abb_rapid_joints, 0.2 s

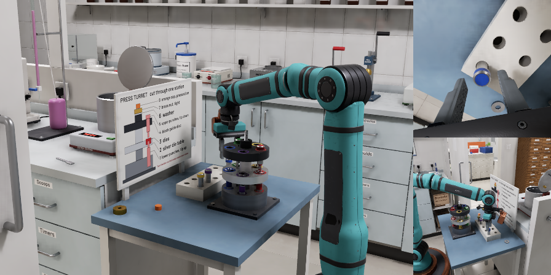R joints 15 0 106 0 74 15, 626 -157 903, 0 0 -100, 50 87 0, 43. Camera -548 1196 1442, 67 -70 -26, -72 -69 1
MoveAbsJ [15.4,-0.2,106.0,-0.2,74.0,14.7], vmax, fine, tool0;
g_MoveTo 43.4;

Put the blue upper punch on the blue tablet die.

MoveAbsJ [15.5,0.0,107.2,-0.2,72.5,14.6], vmax, fine, tool0;
